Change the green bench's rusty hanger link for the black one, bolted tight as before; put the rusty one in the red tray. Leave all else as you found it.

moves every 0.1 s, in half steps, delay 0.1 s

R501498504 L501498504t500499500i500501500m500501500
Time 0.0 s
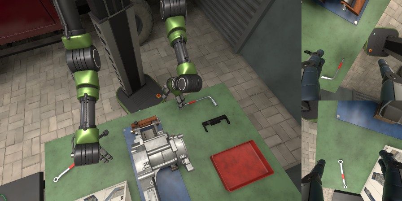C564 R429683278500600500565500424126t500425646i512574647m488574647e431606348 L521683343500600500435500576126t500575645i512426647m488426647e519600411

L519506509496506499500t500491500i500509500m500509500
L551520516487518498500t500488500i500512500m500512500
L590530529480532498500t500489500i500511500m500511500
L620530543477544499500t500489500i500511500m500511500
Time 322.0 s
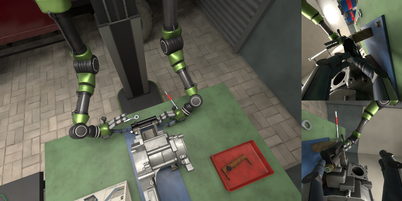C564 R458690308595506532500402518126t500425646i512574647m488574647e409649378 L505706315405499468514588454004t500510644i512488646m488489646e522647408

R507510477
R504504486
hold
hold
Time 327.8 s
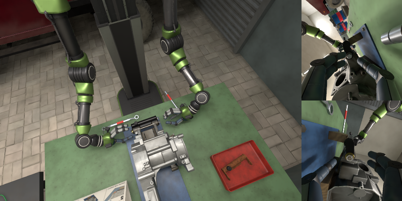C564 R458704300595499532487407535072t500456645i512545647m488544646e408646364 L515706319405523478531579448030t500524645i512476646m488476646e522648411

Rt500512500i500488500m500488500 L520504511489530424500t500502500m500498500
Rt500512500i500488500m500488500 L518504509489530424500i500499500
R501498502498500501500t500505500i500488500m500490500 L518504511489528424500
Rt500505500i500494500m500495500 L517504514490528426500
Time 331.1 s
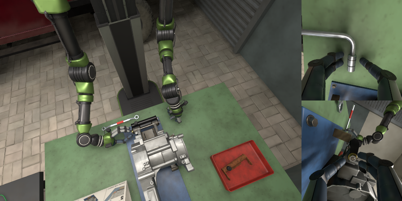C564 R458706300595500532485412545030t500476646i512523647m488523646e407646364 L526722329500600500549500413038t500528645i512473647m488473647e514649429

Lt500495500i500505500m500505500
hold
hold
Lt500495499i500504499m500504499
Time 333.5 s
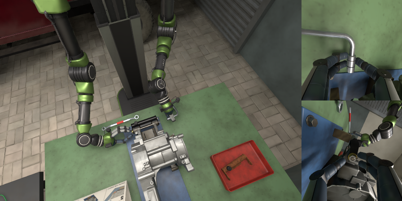C564 R458706300595500532485412545030t500476646i512523647m488523646e407646364 L520712324526593473536465414014t500515643i512484645m488484645e516648436

L475452480474512491500
L480468481484510495500
L486482488
hold
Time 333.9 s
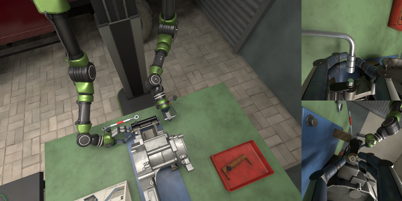C564 R458706300595500532485412545030t500476646i512523647m488523646e407646364 L516705320528587459528452417014t500515643i512484645m488484645e518648439

hold
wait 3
L502500499
hold
hold
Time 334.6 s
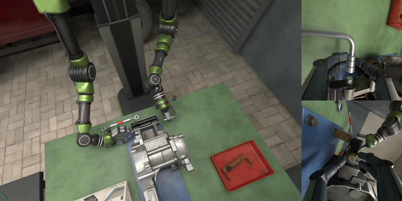C564 R458706300595500532485412545030t500476646i512523647m488523646e408646364 L515704320528586458528451417014t500515643i512484645m488484645e518648439

hold
hold
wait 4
L494498502497494503500
L486498502496488508500
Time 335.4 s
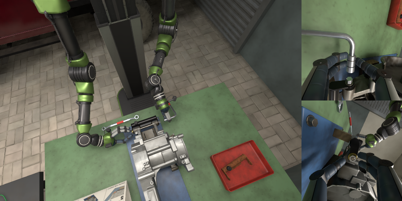C564 R458706300595500532485412545030t500476646i512523647m488523646e407646364 L515704319528587458528451417014t500515643i512484645m488484645e518648439

L480500502497484509500
L476500503497482511500
L478500505497484511500
L482500503497486509500
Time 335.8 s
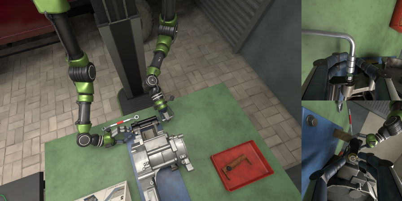C564 R458706300595500532485412545030t500476646i512523647m488523646e407646364 L512705320527587459538452421014t500515643i512484645m488484645e518648437

L488500502
L489498499
L491498499
L493498498t500479490i500519492m500519491
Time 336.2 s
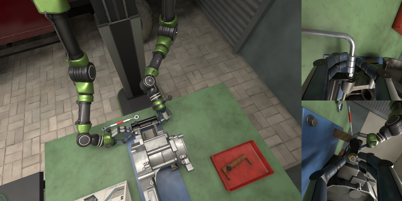C564 R458706300595500532485412545030t500476646i512523647m488523646e408646364 L510705320526588460543452423014t500515643i512484645m488484645e518648435

hold
L498498501
hold
hold
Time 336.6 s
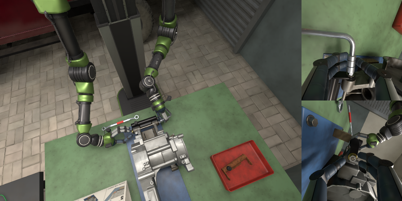C564 R458706300595500532485412545030t500476646i512523647m488523646e408646364 L509705319526588460543452423014t500515643i512484645m488485645e518649435

L498498501
L496498501
hold
hold
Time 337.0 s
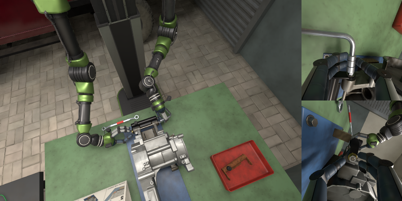C564 R458706300595500532485412545030t500476646i512523647m488523646e408646364 L509705319526588460543452423014t500515643i512484645m488485645e518649434

hold
L499498498
L501498496
L500498494
L500498494
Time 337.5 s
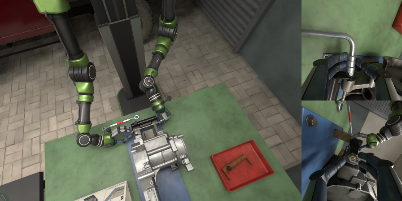C564 R458706300595500532485412545030t500476646i512523647m488523646e408646364 L509705319526588460543452423014t500515643i512484645m488485645e518649434

L498496494
L499492496
L499494498501506496500
L501496496502512493500
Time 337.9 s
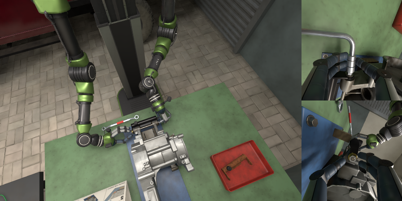C564 R458706300595500532485412545030t500476646i512523647m488523646e407646364 L509705318525588460543453423014t500515643i512484645m488484645e517649433

L501494496503518489500
L501492497503520489500
L499494498501518489500
L499498498500514494500
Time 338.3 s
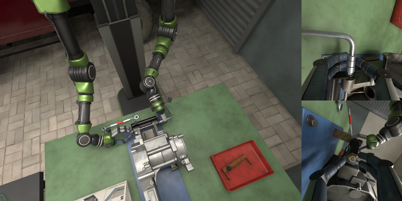C564 R458706300595500532485412545030t500476646i512523647m488523646e407646364 L509704317526587459533452419014t500515643i512484645m488484645e517649434

L498498501501510496500
hold
hold
hold
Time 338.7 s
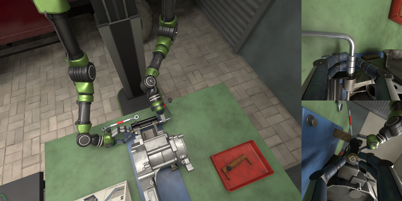C564 R458706300595500532485412545030t500476646i512523647m488523646e407646364 L509704317526587459527452417014t500515643i512484645m488485645e518648435

L498498501
L494498500
L491498499
L491498499
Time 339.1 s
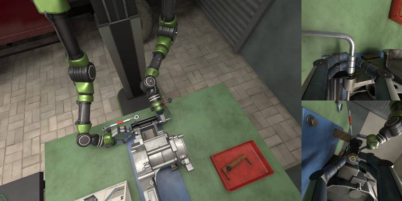C564 R458706300595500532485412545030t500476646i512523647m488523646e407646364 L508704317526587459527452417014t500515643i512484645m488485645e518648435

hold
hold
hold
hold
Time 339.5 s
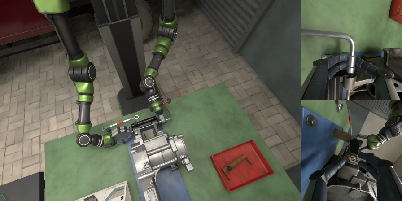C564 R458706300595500532485412545030t500476646i512523647m488523646e408646364 L507704317526587459527452417014t500515643i512484645m488485645e518649434

hold
hold
hold
hold
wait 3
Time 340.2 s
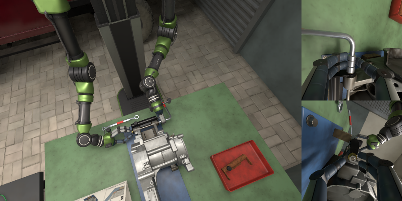C564 R458706300595500532485412545030t500476646i512523647m488523646e408646364 L507704317526587459527452417014t500515643i512484645m488485645e518649434

hold
hold
hold
Li500520491m500519492
hold
